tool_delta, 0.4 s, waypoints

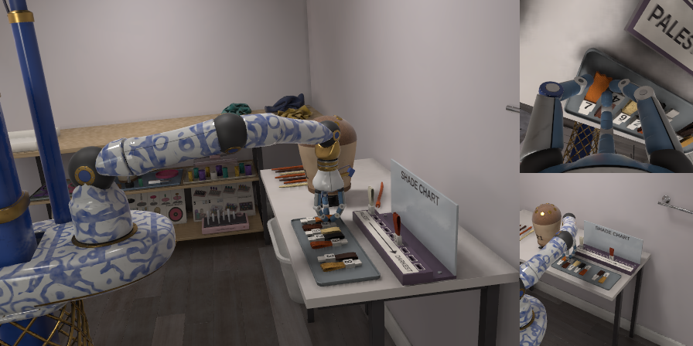R 158 550 1335, -2 100 3, 7 4 -100, 21, tips 0 -30 147, 10 7 147, -10 7 147. Camera 578, -2 29 96, 100 8 0

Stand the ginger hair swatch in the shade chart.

R515528448503544499485t500505498i500498500m501496499
